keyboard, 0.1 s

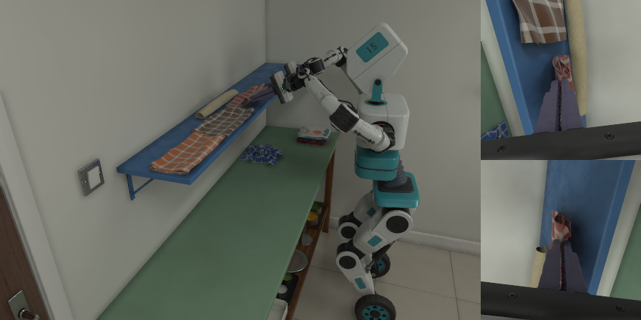R 118 524 1870, -85 41 33, 39 91 -15, 4. L 40 523 1670, -85 42 33, -39 -91 15, 3. Base. Camera 999, -2 44 90, 100 4 0

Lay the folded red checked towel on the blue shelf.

R> d5 f5 s1 x4 L> d5 f5 s1 x3
